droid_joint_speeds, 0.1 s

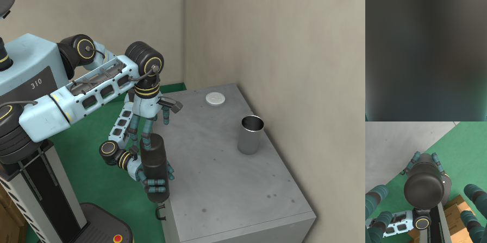R joints 111 -12 -88 57 108 -99 154, 443 121 323, 0 0 -100, 12 -99 0, 88, tips 19 -52 131, 19 52 131, -19 52 131, -19 -52 131. L joints 25 43 -81 117 119 77 10, 480 125 122, 100 2 1, 2 -100 0, 32, tips 19 24 128, 19 -24 129, -19 -25 129, -19 25 129. Torso joints 807. Camera 819 -330 913, -38 62 -69, 85 52 0

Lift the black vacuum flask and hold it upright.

[0.00, 0.00, 0.00, 0.00, 0.00, 0.00, 0.00, 0.21, 0.000, 0.000, 0.000, 0.000, 0.000, 0.000, 0.000, 0.000, 0.000, 0.000, 0.000, 0.000, 0.00, 0.00, 0.00, 0.00, 0.00, 0.00, 0.00, 0.85, 0.000, 0.000, 0.000, 0.000, 0.000, 0.000, 0.000, 0.000, 0.000, 0.000, 0.000, 0.000, 0.000]
